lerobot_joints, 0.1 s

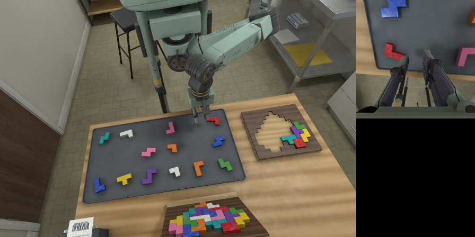R joints -81 111 65 134 59 92 -60, 526 36 77, 1 1 -100, 4 -100 -1, 28. Torso joints 589. Base. Camera 942 -56 704, -56 0 -83, 14 98 -10
{"j1.pos": -81.1, "j2.pos": 111.1, "j3.pos": 65.1, "j4.pos": 133.8, "j5.pos": 58.5, "j6.pos": 92.5, "j7.pos": -60.5, "grip.pos": 24, "t1.pos": 589.1, "forward.pos": 0.0, "left.pos": 0.0, "turn_left.pos": 0.0}

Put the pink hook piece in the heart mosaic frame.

{"j1.pos": -68.3, "j2.pos": 110.1, "j3.pos": 64.0, "j4.pos": 136.2, "j5.pos": 57.8, "j6.pos": 92.1, "j7.pos": -76.5, "grip.pos": 24, "t1.pos": 588.6, "forward.pos": -0.2, "left.pos": 0.0, "turn_left.pos": 0.0}
